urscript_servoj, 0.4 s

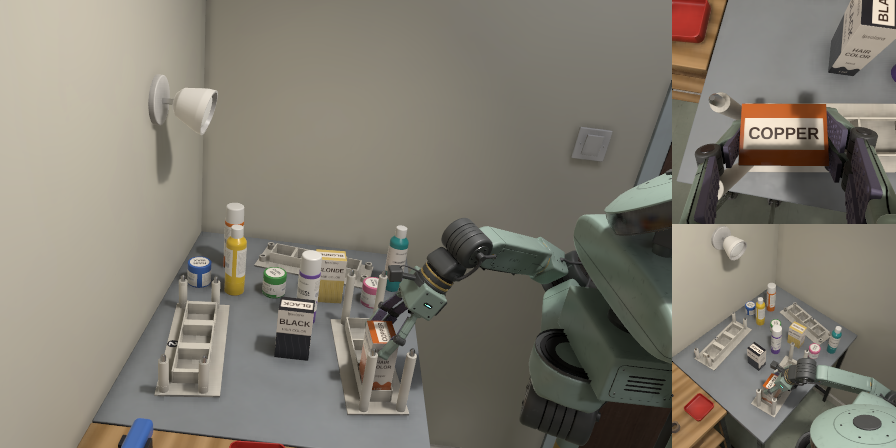R joints 112 96 -49 140 -67 83 27, 521 -144 128, 50 7 -87, 15 -99 0, 71. Torso joints 522. Base. Camera 657 790 800, -2 -90 -43, -99 -3 11
servoj([1.9554, 1.6764, -0.8597, 2.4492, -1.1730, 1.4456, 0.4713])
rq_move(104)
set_torso([0.522])
set_base([0.000, 0.000, 0.0000])

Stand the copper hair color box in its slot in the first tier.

servoj([1.9648, 1.6512, -0.9010, 2.4804, -1.2126, 1.4274, 0.4737])
rq_move(106)
